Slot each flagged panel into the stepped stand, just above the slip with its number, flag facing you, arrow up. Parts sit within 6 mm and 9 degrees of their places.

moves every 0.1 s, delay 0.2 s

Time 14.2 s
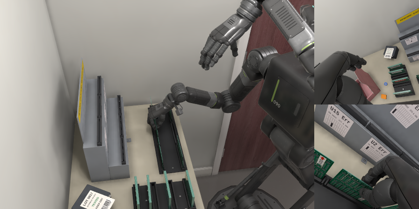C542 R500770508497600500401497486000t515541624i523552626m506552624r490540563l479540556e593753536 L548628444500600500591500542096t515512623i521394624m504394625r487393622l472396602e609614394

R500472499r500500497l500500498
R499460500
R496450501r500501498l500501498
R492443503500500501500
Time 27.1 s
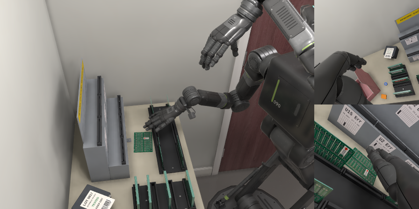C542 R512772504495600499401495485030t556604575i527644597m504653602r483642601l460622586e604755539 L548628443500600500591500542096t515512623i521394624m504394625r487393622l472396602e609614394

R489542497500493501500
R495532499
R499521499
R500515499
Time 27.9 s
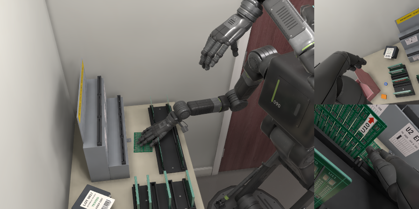C542 R504795503494600499404494473030t556604575i527644597m504655601r483643600l460622586e602754539 L548628443500600500591500542096t515512623i521394624m504394625r487393622l472396602e609614394

R500504506r500502496
R499503509m500497503r499502496
R499503510m498496504r498502496
R499502511m498496504r497501496
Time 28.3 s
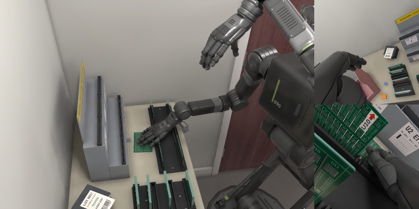C542 R504796504492600498404492472031t556604575i527644597m506655599r484644599l460622586e603754540 L548628444500600500591500542096t515512623i521394624m504394625r487393622l472396602e609614394

R500502510m498497504
R500502510i500500499r498498499
R500502509m498496505r499500500
R503502506501500498500i500499501m497495507r501499503
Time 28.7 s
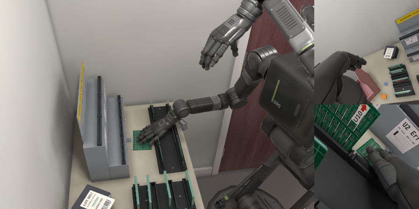C542 R503796507493600499404493472031t556604575i527644596m506656598r482645596l460622586e603753543 L548628444500600500591500542096t515512623i521394624m504394625r487393622l472396602e609614394

R506502502501499498500m497494507
R508502499500497498500m497493509r501498503
R508502499500497497500m498492509r501499501
R508502499500497497500m499492509
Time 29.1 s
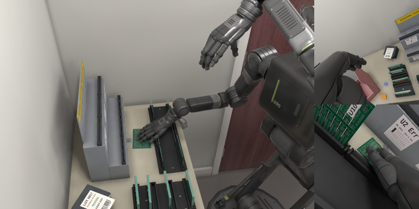C542 R503796510493600499404493472032t556604575i526644596m504657598r481645597l460622586e603752544 L548628443500600500591500542096t515512623i521394624m504394625r487393622l472396602e609614394

R508502499501496497500m500491509r502500501
R510503498501496498500m501491509r502499502
R510503498501497498500m501491510r502499501
R509503499r501500500
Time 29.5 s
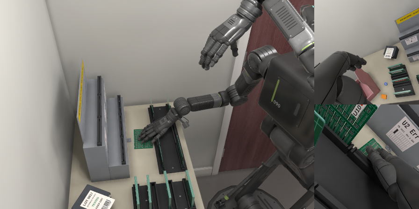C542 R505796510493600498406493467031t556604575i526644596m502656599r482645597l460622586e604752547 L548628443500600500591500542096t515512623i521394624m504394625r487393622l472396602e609614394

R506502499500499497500m502491510r501500500
R504498499i501499501m503490511
R503492499m504489511r500499501
R502486499501500498500m504489511
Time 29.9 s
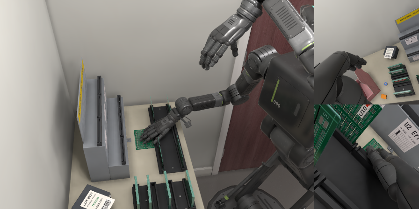C542 R507796509493600498407493465031t556604575i526644596m502656599r483645597l460622586e605751548 L548628443500600500591500542096t515512623i521394624m504394625r487393622l472396602e609615394

R500481498501502498500r499500500
R494472497501506498500i500501499m502496504
R489463495501510497500m500504497
R484459494501513496500m499507493
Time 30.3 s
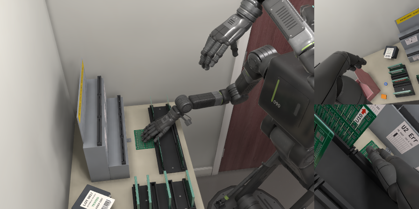C542 R508792509495600499406495466025t556604575i527643597m505646609r483644598l460622586e604751548 L548628444500600500591500542096t515512623i521394624m504394625r487393622l472396602e609615394

R482461494501514496500m498507493
R484467495501511498500
R489476496501506499500
R495486498
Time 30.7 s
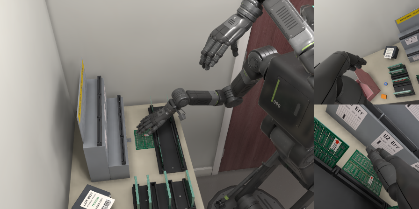C542 R502778508499600500402499481029t556604575i527644596m505651604r482645597l460622586e595752543 L548628443500600500591500542096t515512623i521394624m504394625r487393622l472396602e609614394

hold
R501498500500500500500
hold
hold
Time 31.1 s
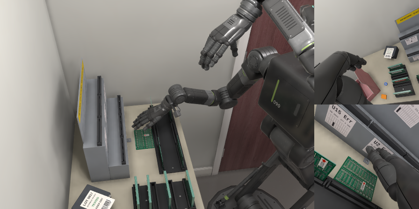C542 R499771507500600501401500486030t556604575i527644596m504653602r482645597l460622586e590751540 L548628443500600500591500542096t515512623i521394624m504394625r487393622l472396602e609614394

Rt503498500i499498502m500499501
Rt518482510i496491510m500478516r500491508l500499501
Rt522454529i492479519m499431522r502455523l501483513
Rt501426543i490470522m501400490r506411506l510440515
Rt458410540i492471517m502419459r507409462l518421485
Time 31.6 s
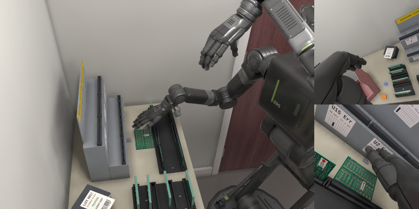C542 R499771507500600500401500487030t561600577i526641600m504648607r482643599l460622586e590751540 L548628443500600500591500542096t515512623i521394624m504394625r487393622l472396602e609614394

Rt444428523i496482509m503460452r505443451l514440462
Rt453457505l511478463
Rt481484498i500497501m501499492r501498491l504499483
Rt491492498m500500497r500500494l502500494
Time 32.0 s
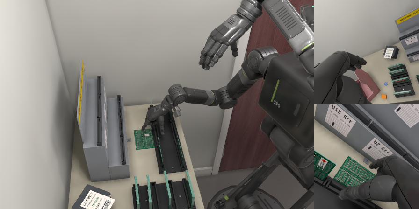C542 R499771507500600500401500487054t540507626i515608623m506545583r489541580l475541579e590751540 L548628443500600500591500542096t515512623i521394624m504394625r487393622l472396602e609614394

Rt496505500i500495502m500500499r500501495
Rt496512501i500490502l501499498
Rt498514499i500485501
Rt499511494i500487496
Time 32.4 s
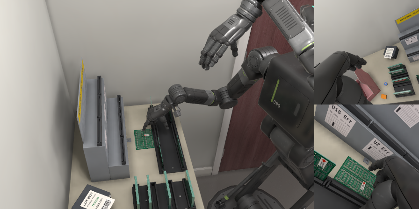C542 R499771507500600500401500487068t517491624i515605624m506544574r490540567l479540561e590751540 L548628443500600500591500542096t515512623i521394624m504394625r487393622l472396602e609614394

Rt500510488i500490491
Rt501510484i500489484
Rt501510487i501489486
Rt500506493i501490492
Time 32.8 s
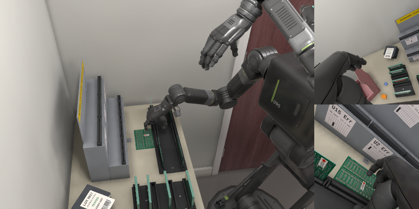C542 R499771507500600500401500487042t515508619i516586621m506544574r490540566l479539560e590751540 L548628443500600500591500542096t515512623i521394624m504394625r487393622l472396602e609614394

Ri501497497
Rt500503499
Rt500504499i500497499m500500499r500500499l500500499
Rt501502500i500498500m499500500r500500499l500500499
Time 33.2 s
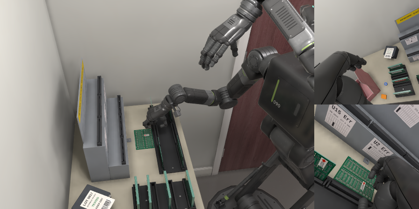C542 R499771507500600500401500487026t516518607i517574608m506544574r490540566l479539560e590751540 L548628443500600500591500542096t515512623i521394624m504394625r487393622l472396602e609614394

Rt500501500m500500499
Rt501504499i501496499m500500498r500500498l500500499
Rt500499500i500499500m501500500r500500501l500500501
Rt500503499i500496499m500500499r500500499l500500499
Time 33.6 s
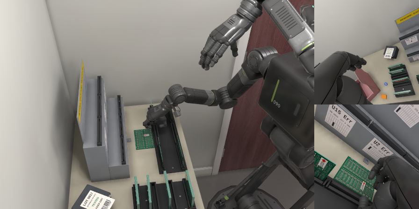C542 R499771507500600500401500487022t517521606i517572607m506544574r490540565l479539559e590751540 L548628443500600500591500542096t515512623i521394624m504394625r487393622l472396602e609614394

Rt500499501i500502501m500500502r500500501l500500501
Ri500502501
Rm500500501
R499499499
R493500499
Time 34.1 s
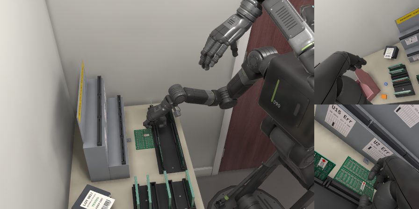C542 R499771507500600500401500487020t517522606i517571607m506544574r490540565l478539559e590751540 L548628443500600500591500542096t515512623i521394624m504394625r487393622l472396602e609614394

R485501498
R474504497500500499500
R466508496500500498500
R464514496500500497500
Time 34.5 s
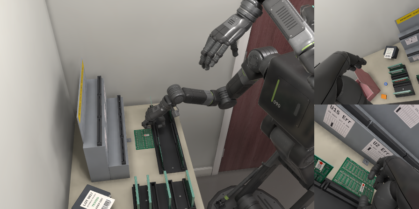C542 R497772507500600501401500487021t517522607i517572608m506544574r490540566l478539560e587751540 L548628443500600500591500542096t515512623i521394624m504394625r487393622l472396602e609614394

R466520497500500497500
R473527498500500498500
R481531498500500499500
R491529498
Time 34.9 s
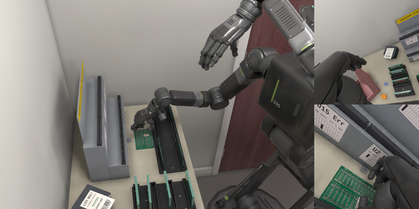C542 R483777506504600500401504486021t517522607i517572608m506544574r490540566l478539560e576747535 L548628443500600500591500542096t515512623i521394624m504394625r487393622l472396602e609614394

R496522499
R498516500i499504500
R498512500
R501507499501500499500i499505500
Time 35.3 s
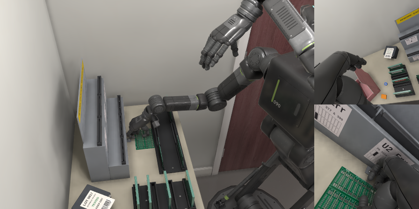C542 R478788505505600500401505486020t517522607i517569608m506544574r490540566l478539560e574747532 L548628443500600500591500542096t515512623i521394624m504394625r487393622l472396602e609614394

R503502500501500498500
R504501500i499505501
Ri499505501
R502501499500500498500
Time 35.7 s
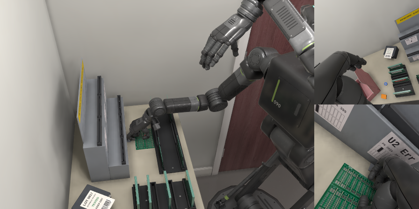C542 R479791506505600501401505486020t517522607i517571607m506544574r490540566l478539560e575747532 L548628444500600500591500542096t515512623i521394624m504394625r487393622l472396602e609614394

hold
Ri499504502
hold
R502501500
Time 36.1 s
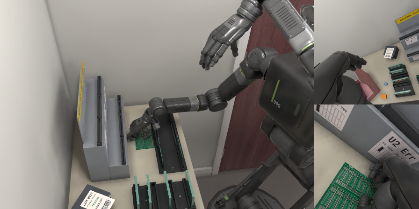C542 R479791506506600500401506486021t517522607i517573606m506544574r490540566l478539560e574747532 L548628443500600500591500542096t515512623i521394624m504394625r487393622l472396602e609614394

R503500500i499503503
Ri499503503
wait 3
R502500500
hold
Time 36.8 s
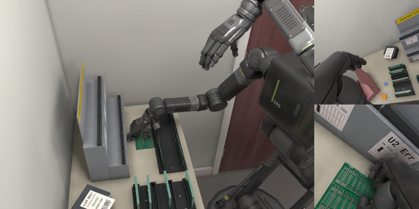C542 R479791506507600500401507486022t517521607i516574608m506544574r490540566l478539560e575747532 L548628443500600500591500542096t515512623i521394624m504394625r487393622l472396602e609614394

R502499500i500502502
R502498500
R502497500i500501501
R502497500
R502496500i499500500
R501495499500500501500i500498499
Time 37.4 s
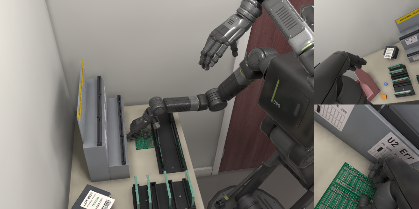C542 R480790506507600500401507486023t517521607i516574609m506544574r490540566l478539560e575747532 L548628443500600500591500542096t515512623i521394624m504394625r487393622l472396602e609615394

R501495499
R501496499
R502496500i500499499
R502496500
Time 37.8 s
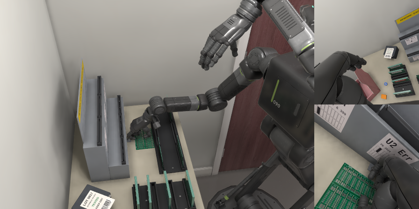C542 R480789506506600500401506486022t517521607i516573608m506544574r490540566l478539560e575747532 L548628443500600500591500542096t515512623i521394624m504394625r487393622l472396602e609614394

R502496500
R501496500
R502495500
R502494500
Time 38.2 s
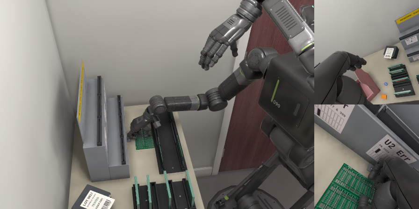C542 R480788506506600500401506486021t517522607i517572608m506544574r490540566l478539560e575747533 L548628443500600500591500542096t515512623i521394624m504394625r487393622l472396602e609614394

R502493499
R502492499500500501500
R503491500
R505491501
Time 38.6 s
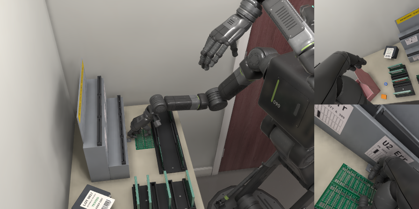C542 R480787506506600500401506486021t517522607i517572608m506544574r490540566l478539560e575747533 L548628443500600500591500542096t515512623i521394624m504394625r487393622l472396602e609614394

R505490500
R505490499500500502500
R505490500500500504500
R506491500499500505500
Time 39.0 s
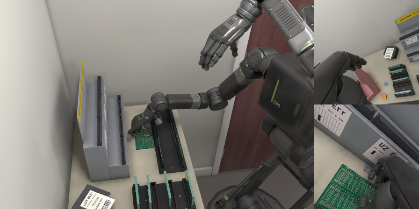C542 R482784506506600500401506486021t517522607i517572608m506544574r490540566l478539560e576748534 L548628443500600500591500542096t515512623i521394624m504394625r487393622l472396602e609614394

R506491500499500505500
R506491500499500505500
R507492501499500505500
R507492500499500505500
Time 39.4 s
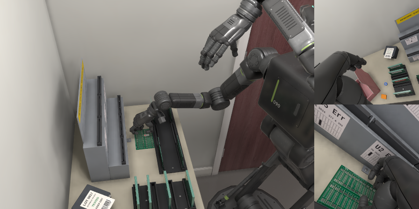C542 R483780506500600500401500486021t517522607i517572608m506544574r490540566l478539560e579749536 L548628443500600500591500542096t515512623i521394624m504394625r487393622l472396602e609615394

R508492500499500506500
R507492500500500506500
R508494501500500505500
R508493501499500505500
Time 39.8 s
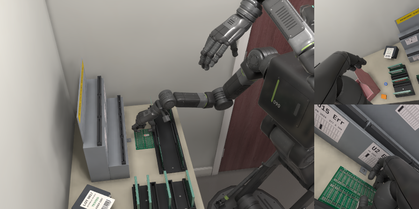C542 R485777506492600498401492486021t517522607i517572608m506544574r490540566l478539560e584750537 L548628443500600500591500542096t515512623i521394624m504394625r487393622l472396602e609614394

R509493501499500506500
R509494501499500506500
R509495500499500505500
R509496500499500506500
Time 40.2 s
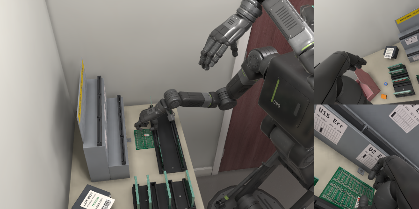C542 R488775507485599498402485487021t517522607i517572608m506544574r490540566l478539560e589752539 L548628443500600500591500542096t515512623i521394624m504394625r487393622l472396602e609614394

R509496500499500508500
R509497500499500510500
R510496501499500510500
R510497501499500510500
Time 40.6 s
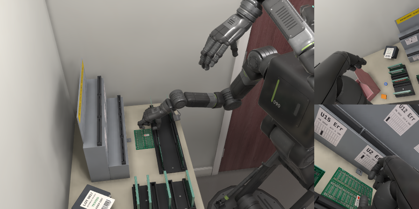C542 R491774507477597496404476487021t517522607i517572608m506544574r490540566l478539560e596753540 L548628443500600500591500542096t515512623i521394624m504394625r487393622l472396602e609615394

R510498501499500510500
R510498500499500510500
R510498500498500510500
R510499501498500511500
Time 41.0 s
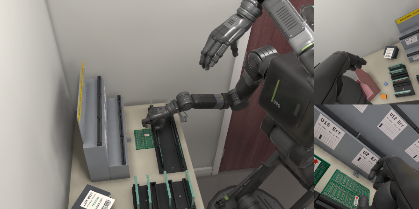C542 R494773508464593495408463487021t517522607i517572608m506544574r490540566l478539560e605754540 L548628443500600500591500542096t515512623i521394624m504394625r487393622l472396602e609614394

R510500501498500511500
R510500501499500510500
R510500500499500510500
R508500500499500508500
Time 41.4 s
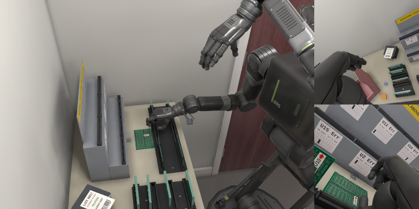C542 R497772508451587493414450488021t517522607i517572608m506544574r490540566l478539560e615755539 L548628443500600500591500542096t515512623i521394624m504394625r487393622l472396602e609614394

hold
hold
hold
R493499498501500498500
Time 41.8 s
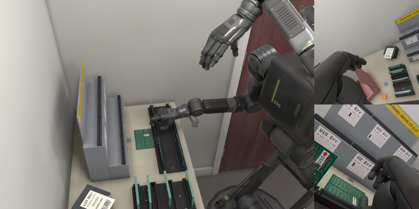C542 R500772508442581492420441489021t517522607i517572608m506544574r490540566l478539560e622755537 L548628443500600500591500542096t515512623i521394624m504394625r487393622l472396602e609614394

R486498497501500495500
R480497496501500491500
R480497496502500488500
R481497496502500486500
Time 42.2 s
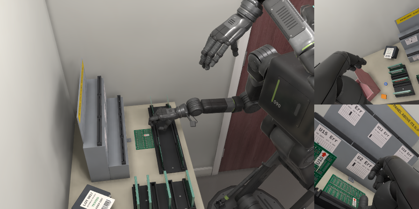C542 R498772508444583492418444489021t517522607i517572608m506544574r490540566l478539560e618755537 L548628444500600500591500542096t515512623i521394624m504394625r487393622l472396602e609614394

R484498497502500485500
R485499497502500485500
R486501497503500485500
R486501497503500485500
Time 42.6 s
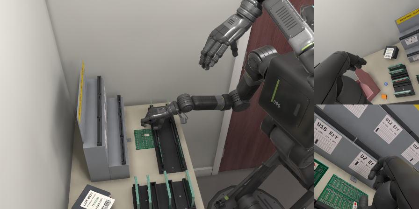C542 R491772507460591494410459488021t517522607i517572608m506544574r490540566l478539560e604754539 L548628444500600500591500542096t515512623i521394624m504394625r487393622l472396602e609614394

R487502498502500485500
R487504497502500485500
R487506497502500485500
R486508497502500486500
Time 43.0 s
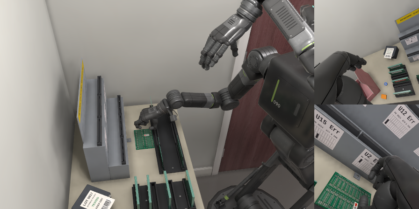C542 R486773507479598497403479487021t517522607i517572608m506544574r490540566l478539560e590752539 L548628443500600500591500542096t515512623i521394624m504394625r487393622l472396602e609614394

R487512498502500487500
R488523497502500489500
R489531497501500493500
R493531498
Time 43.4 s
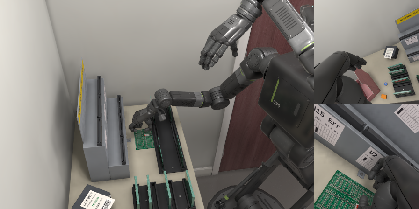C542 R481777506499600499401499486021t517522607i517572608m506544574r490540566l478539560e577748536 L548628443500600500591500542096t515512623i521394624m504394625r487393622l472396602e609614394

R496524499500500500500
R497516499i500503500
R498511499
R498505499i500504501
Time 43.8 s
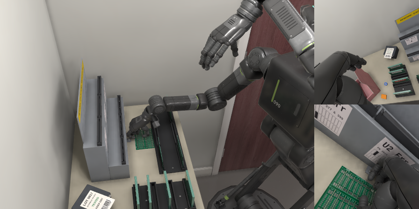C542 R478789505505600500401505486020t517522607i517570607m506544574r490540566l478539560e574747533 L548628443500600500591500542096t515512623i521394624m504394625r487393622l472396602e609614394

Ri499505501
Ri499506501
hold
Ri499507502
Ri499508502
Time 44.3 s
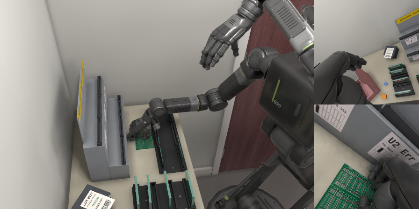C542 R478792505504600500401504486020t517522607i517569606m506544574r490540566l478539560e574747532 L549628444500600500591500542096t515512623i521394624m504394625r487393622l472396602e609614394

R499501500
R500501500i499509503
R501501500
R501501500i498509503
R502501500i498509503
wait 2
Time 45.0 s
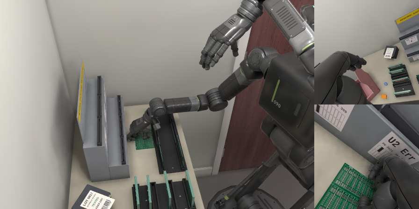C542 R479792505504600500401504486021t517522607i517572607m506544574r490540566l478539560e575747532 L548628444500600500591500542096t515512623i521394624m504394625r487393622l472396602e609614394

R501502500
hold
Ri499506503
hold
R502501500501500498500i499505504
R502501500501500497500
R502501500i499503503
Ri499502502
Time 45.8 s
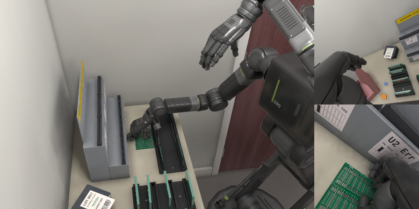C542 R479791505505600500401505486023t517521607i516575608m506544574r490540566l478539560e575748533 L548628444500600500591500542096t515512623i521394624m504394625r487393622l472396602e609614394

hold
Ri500501501
R502501500
R502500500i500500501
R502499500i500499501
R502498500i500498500
R502497500
